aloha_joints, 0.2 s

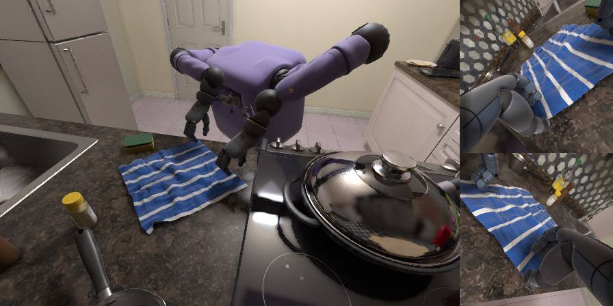R joints 115 -19 -90 72 -114 84 -97, 495 201 26, -1 0 -100, 98 20 -1, 35, tips 17 15 105, 26 66 106, 7 66 106. L joints 7 129 -6 122 90 -30 47, 497 404 26, 0 0 -100, -100 -2 0, 36, tips 17 -15 105, 26 -66 106, 7 -66 106. Torso joints 215. Camera 783 766 430, -48 -63 -61, -80 59 1
[0.127, 2.254, -0.112, 2.133, 1.565, -0.531, 0.826, 0.43, 0.017, -0.015, 0.105, 0.026, -0.066, 0.106, 0.007, -0.066, 0.106, 2.006, -0.337, -1.574, 1.263, -1.985, 1.464, -1.702, 0.43, 0.017, 0.015, 0.105, 0.026, 0.066, 0.106, 0.007, 0.066, 0.106, 0.215]

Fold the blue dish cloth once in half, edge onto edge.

[0.062, 2.238, -0.118, 2.139, 1.426, -0.495, 0.943, 0.43, 0.017, -0.015, 0.105, 0.026, -0.066, 0.106, 0.007, -0.066, 0.106, 1.967, -0.341, -1.615, 1.273, -2.013, 1.436, -1.672, 0.43, 0.017, 0.014, 0.105, 0.026, 0.065, 0.106, 0.007, 0.065, 0.106, 0.214]
